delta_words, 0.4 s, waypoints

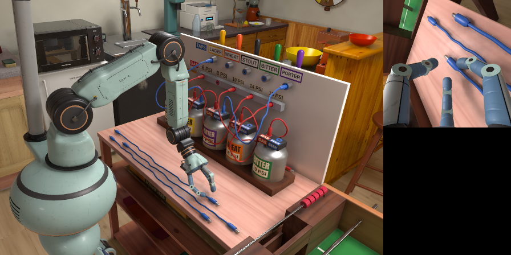R 89 796 980, 50 64 -59, -41 77 49, 37, tips 0 -26 146, 23 14 147, -23 13 147. Base. Camera 844, 1 47 88, 100 -3 0

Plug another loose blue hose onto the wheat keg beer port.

R right 6 down 10 near 6 ccw 2 close 10t500505500i496497500m504497500
